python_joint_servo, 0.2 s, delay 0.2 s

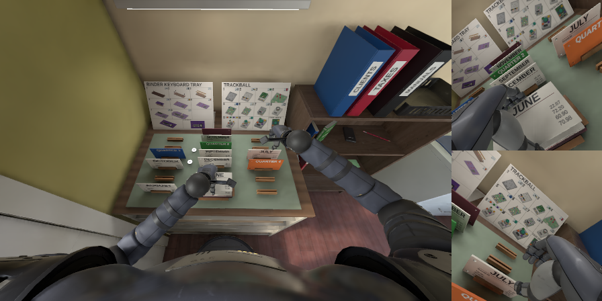R joints 30 45 -45 113 16 -69 53, 559 -216 175, 17 0 -98, 98 -1 17, 41, tips 15 19 125, 21 75 126, 4 75 126, -13 75 122, -28 78 110. L joints 4 17 -44 120 -8 -82 47, 403 52 88, -2 -8 -100, -100 3 2, 87, tips 15 6 124, 21 -97 125, 4 -96 125, -13 -95 121, -27 -93 107. Torso joints 865. Base. Head 0 54. Camera 123 0 716, 58 0 -81, 0 -100 0
right.servo_j([0.524, 0.781, -0.789, 1.964, 0.285, -1.199, 0.924])
right.gripper.move(0.041)
right.move_thumb(0.015, 0.019, 0.125)
right.move_index(0.021, 0.075, 0.126)
right.move_middle(0.004, 0.075, 0.126)
right.move_ring(-0.013, 0.075, 0.122)
right.move_little(-0.028, 0.078, 0.110)
left.servo_j([0.069, 0.301, -0.763, 2.087, -0.132, -1.430, 0.825])
left.gripper.move(0.087)
left.move_thumb(0.015, 0.006, 0.124)
left.move_index(0.021, -0.097, 0.125)
left.move_middle(0.004, -0.096, 0.125)
left.move_ring(-0.013, -0.095, 0.121)
left.move_little(-0.027, -0.093, 0.107)
torso.move(0.865)
base.move(0.000, 0.000, 0.000)
head.move(0.001, 0.949)

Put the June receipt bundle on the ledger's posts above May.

right.gripper.move(0.096)
right.move_thumb(0.015, -0.019, 0.119)
right.move_index(0.021, 0.113, 0.120)
right.move_middle(0.004, 0.114, 0.121)
right.move_ring(-0.013, 0.114, 0.118)
right.move_little(-0.027, 0.108, 0.099)
left.servo_j([0.048, 0.316, -0.784, 2.005, -0.156, -1.328, 0.863])
left.gripper.move(0.083)
left.move_thumb(0.015, 0.003, 0.125)
left.move_index(0.021, -0.096, 0.125)
left.move_ring(-0.012, -0.093, 0.122)
left.move_little(-0.028, -0.093, 0.108)
